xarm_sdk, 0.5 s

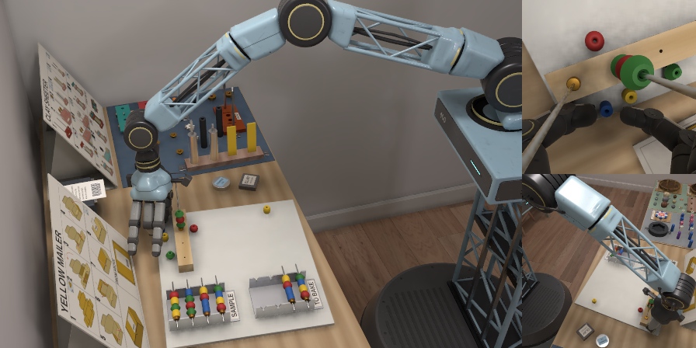R 899 -37 30, -7 17 -98, 34 93 14, 26, tips 0 -26 158, 30 123 159, 0 23 160, -30 125 157. Camera 841 1237 1228, -12 -76 -63, -99 16 0
arm.set_servo_cartesian([899.1, -37.5, 29.7, 172.0, -7.1, 160.6])
arm.set_gripper_position(143)
arm.move_thumb(0.0, -25.9, 157.8)
arm.move_index(30.3, 122.8, 158.8)
arm.move_middle(0.0, 23.0, 160.4)
arm.move_ring(-30.3, 124.6, 156.9)

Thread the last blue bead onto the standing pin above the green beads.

arm.set_servo_cartesian([900.0, -36.9, 18.0, 172.1, -7.0, 160.6])
arm.set_gripper_position(133)
arm.move_thumb(0.0, -24.3, 157.8)
arm.move_index(30.3, 125.3, 156.4)
arm.move_middle(0.0, 21.0, 160.4)
arm.move_ring(-30.3, 124.2, 157.4)
